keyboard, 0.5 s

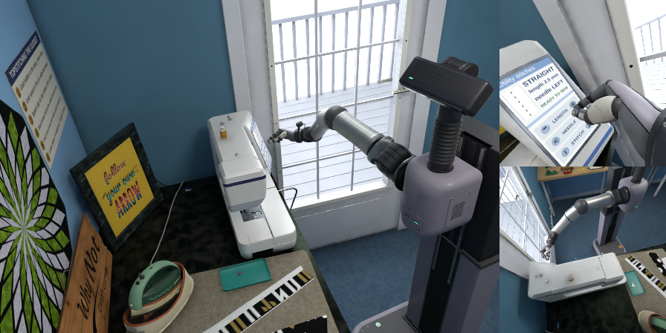R -8 950 1571, -90 24 -36, -37 0 93, 0, tips 12 34 104, 15 43 106, 5 37 58, -8 35 51. Base. Camera 1127, -6 57 82, 99 10 0

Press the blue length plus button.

> a11 f3 w2 thumb -1 -1 0
